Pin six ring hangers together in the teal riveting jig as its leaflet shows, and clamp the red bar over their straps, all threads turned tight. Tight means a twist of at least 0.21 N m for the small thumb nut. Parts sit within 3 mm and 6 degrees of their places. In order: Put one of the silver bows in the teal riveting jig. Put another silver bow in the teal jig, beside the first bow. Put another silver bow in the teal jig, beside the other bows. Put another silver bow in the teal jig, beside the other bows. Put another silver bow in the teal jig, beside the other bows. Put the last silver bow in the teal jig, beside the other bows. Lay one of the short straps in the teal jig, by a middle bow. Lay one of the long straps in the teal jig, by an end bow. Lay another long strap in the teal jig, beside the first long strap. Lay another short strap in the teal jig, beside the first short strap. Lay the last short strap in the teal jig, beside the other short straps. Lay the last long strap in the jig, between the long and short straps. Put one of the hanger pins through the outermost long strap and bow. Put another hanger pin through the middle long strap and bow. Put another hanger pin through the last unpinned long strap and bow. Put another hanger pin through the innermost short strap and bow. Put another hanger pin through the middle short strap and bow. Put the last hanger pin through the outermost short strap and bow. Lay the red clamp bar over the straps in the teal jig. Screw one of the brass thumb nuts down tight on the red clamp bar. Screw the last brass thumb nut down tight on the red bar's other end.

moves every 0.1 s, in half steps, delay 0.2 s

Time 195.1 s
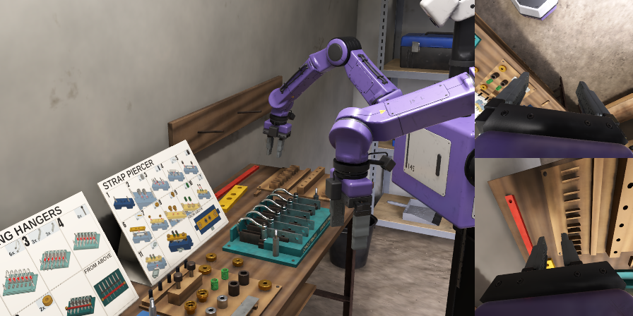C519 R532670744489599505588513455030e585565693 L555629498500600500524500403094e635551493

R385546481e425576493
R379550479
R383550480
R394552483
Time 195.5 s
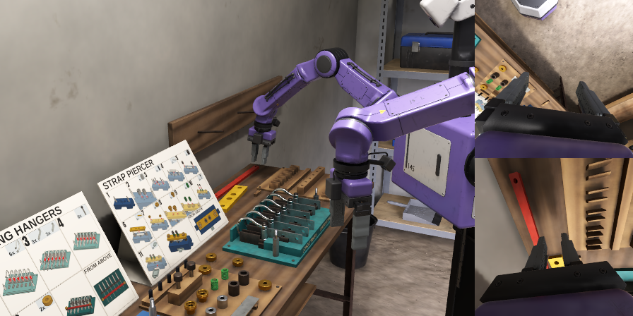C519 R514677741489599505588512455030e573576692 L554629498500600500524500403094e635551493

R424554490
R453556497
R479550500
R489538501
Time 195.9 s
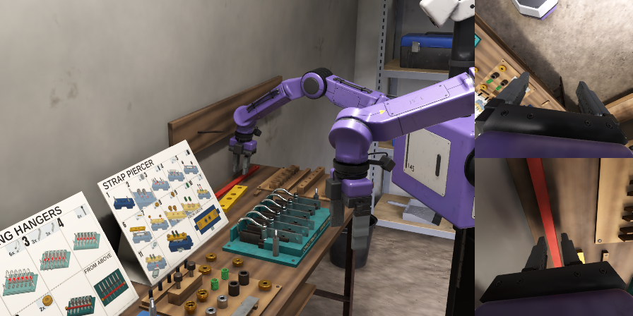C519 R500686739490599505588512455030e565592692 L554629498500600500524500403094e635551493

R494528500
R496520501
R498514501
hold
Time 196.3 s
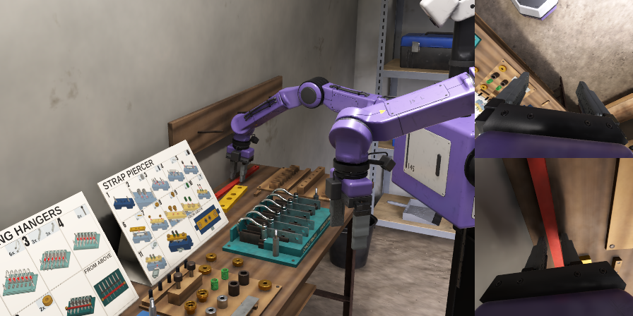C519 R499691739489599505588512455030e564597692 L555629498500600500524500403094e635551493

hold
R500500500500500500482
hold
hold
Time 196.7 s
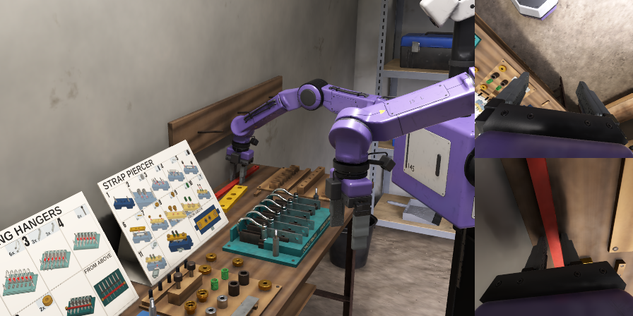C519 R498692740489599505588513455025e564598692 L555629498500600500524500403094e635551493

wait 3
R491500481
R483500466
R478500456
R480500461500500500512
